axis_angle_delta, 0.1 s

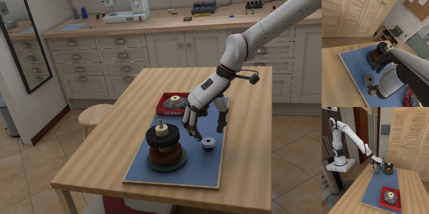R 618 -89 949, 0 -1 -100, 93 37 -1, 55, tips 21 28 177, 34 104 178, 9 104 178, -14 57 94, -30 55 84. Camera 558 783 1558, 20 -85 -49, -98 -15 -14

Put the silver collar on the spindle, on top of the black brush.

position: 0.0 0.0 -0.2; gripper: 5.5; thumb: 0.0 0.0 0.0; index: 0.0 -0.1 0.0; middle: 0.0 0.0 0.0; ring: 0.0 0.0 0.0; little: 0.0 0.0 0.0
